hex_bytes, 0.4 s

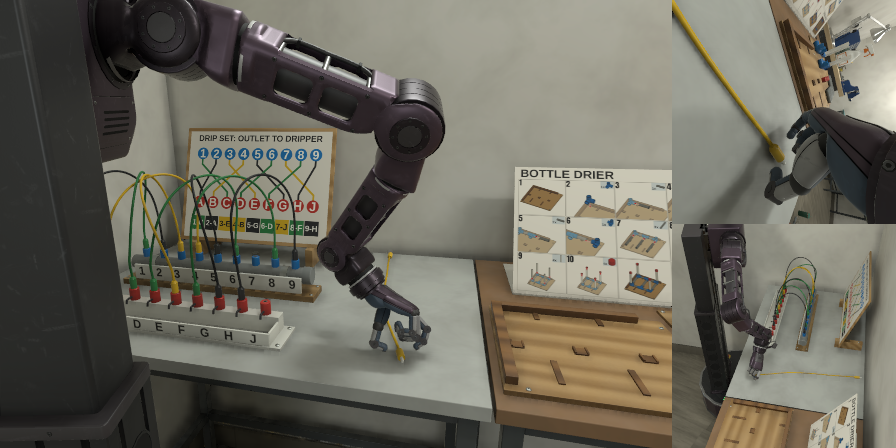R 104 408 651, 2 91 -40, 100 0 5, 28, tips 13 11 91, 13 67 91, 6 37 62, -8 34 55, -18 33 50. Base. Camera 420, 0 27 96, 100 1 0

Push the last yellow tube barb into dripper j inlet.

76E7FF728800800800C918098517FF8097B18007F380080C80080080C800800800800800800
